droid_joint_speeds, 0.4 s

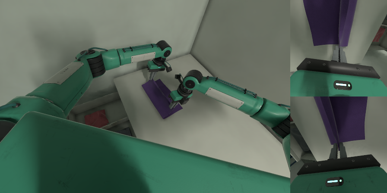R joints 59 32 -80 106 77 -81 33, 474 -54 878, -17 22 -96, 58 -76 -28, 8. L joints 70 15 -84 65 72 -99 -91, 653 105 878, -18 22 -96, -59 76 28, 2. Torso joints 704. Base. Head 14 57. Camera 124 16 1481, 52 13 -84, 24 -97 0

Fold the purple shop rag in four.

[-0.11, 0.12, 0.07, -0.32, 0.32, 0.20, -0.54, 0.93, 0.00, -0.50, -0.11, -0.87, -0.05, -0.02, -0.32, 1.00, -0.001, 0.000, 0.000, 0.000, 0.00, 0.00]
